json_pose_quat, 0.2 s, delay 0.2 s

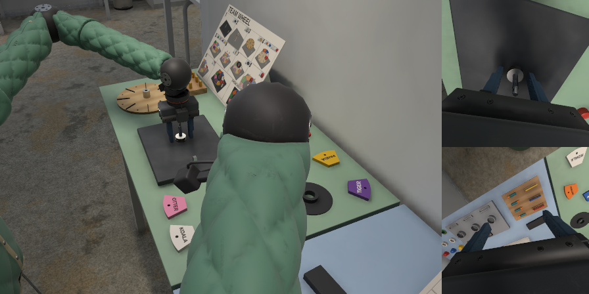R 599 -266 287, 0 0 -100, 11 99 0, 110. L 600 392 34, 0 0 -100, 99 11 0, 50. Base. Camera 474 -559 706, 20 77 -60, 97 -26 -1
{"right": {"position": [0.599, -0.266, 0.287], "rotation": [0.001, -0.055, -0.998, 0.000], "gripper": 0.110}, "left": {"position": [0.600, 0.392, 0.034], "rotation": [0.001, -0.669, -0.743, 0.000], "gripper": 0.050}, "base": [0.000, 0.000, 0.000]}

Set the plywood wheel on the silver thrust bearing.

{"right": {"position": [0.598, -0.266, 0.287]}, "left": {"position": [0.599, 0.391, 0.037], "rotation": [0.000, -0.669, -0.743, 0.001]}}
